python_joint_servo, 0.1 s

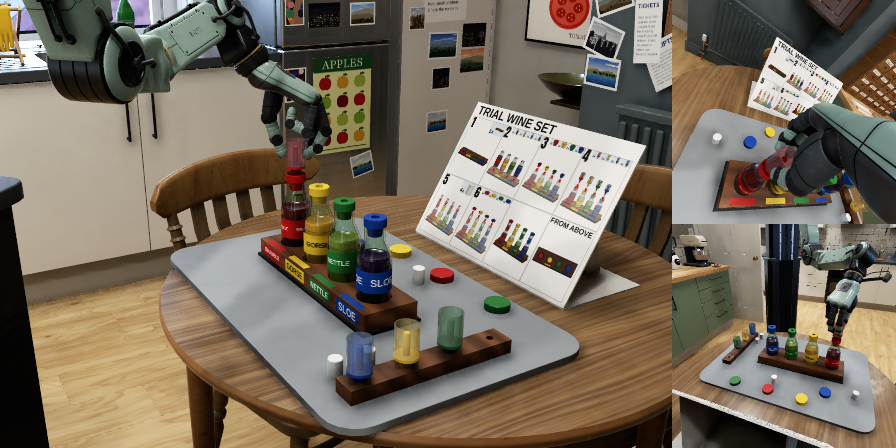R joints 5 21 79 -33 -84 64, 664 -152 229, 0 0 -100, 34 -94 0, 26, tips 19 35 148, 32 79 150, 8 80 149, -13 52 68. Torso joints 833. Base. Camera -602 -532 576, 91 22 -35, 23 -97 0
arm.servo_j([0.081, 0.374, 1.383, -0.584, -1.474, 1.115])
arm.gripper.move(0.026)
arm.move_thumb(0.019, 0.035, 0.148)
arm.move_index(0.032, 0.079, 0.150)
arm.move_middle(0.008, 0.080, 0.149)
arm.move_ring(-0.013, 0.052, 0.068)
torso.move(0.833)
base.move(0.000, 0.000, 0.000)

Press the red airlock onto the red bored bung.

arm.servo_j([0.082, 0.373, 1.383, -0.584, -1.473, 1.116])
arm.gripper.move(0.011)
arm.move_thumb(0.021, 0.044, 0.145)
arm.move_index(0.031, 0.073, 0.148)
arm.move_middle(0.008, 0.075, 0.147)
